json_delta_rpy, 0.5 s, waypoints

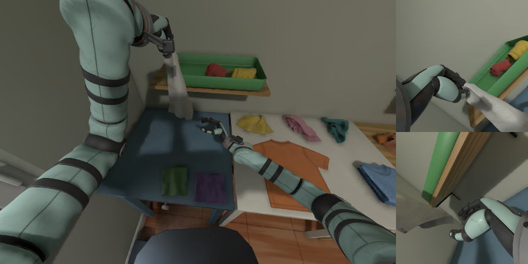R 545 -52 940, 16 97 17, 99 -17 1, 35, tips 13 15 104, 18 63 105, 3 64 105. L 554 56 1222, 48 -12 -87, -84 21 -50, 0, tips 14 -35 103, 19 -47 105, 4 -46 104. Base. Head -3 41. Camera 149 -5 1354, 65 -4 -76, -5 -100 1

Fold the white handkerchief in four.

{"right": {"position": {"x": -0.1, "y": -0.1, "z": 0.0}, "thumb": {"thumb_x": -0.6, "thumb_y": -0.3, "thumb_z": -0.5}, "index": {"index_x": 0.0, "index_y": 0.5, "index_z": -0.3}, "middle": {"middle_x": 0.0, "middle_y": -0.2, "middle_z": 0.2}}, "left": {"position": {"x": -4.6, "y": 4.3, "z": 0.5}, "rotation": {"roll": -0.2, "pitch": 0.3, "yaw": -12.8}, "thumb": {"thumb_x": 0.4, "thumb_y": -14.1, "thumb_z": -6.1}, "index": {"index_x": -1.3, "index_y": 9.8, "index_z": -4.1}, "middle": {"middle_x": -0.7, "middle_y": 3.1, "middle_z": -1.2}}, "base": {"forward": 0.1, "left": 0.0, "turn_left": 0.0}}
